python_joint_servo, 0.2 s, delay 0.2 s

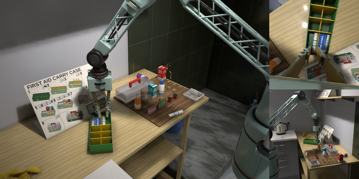R joints -33 49 94 0 37 69, 736 451 76, 0 0 -100, 59 81 0, 28. Torso joints 165. Camera -123 1015 847, 62 -58 -52, -69 -73 0
arm.servo_j([-0.569, 0.858, 1.644, -0.002, 0.639, 1.205])
arm.gripper.move(0.028)
torso.move(0.165)

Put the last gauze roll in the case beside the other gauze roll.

arm.servo_j([-0.563, 0.797, 1.655, 0.012, 0.689, 1.136])
arm.gripper.move(0.044)
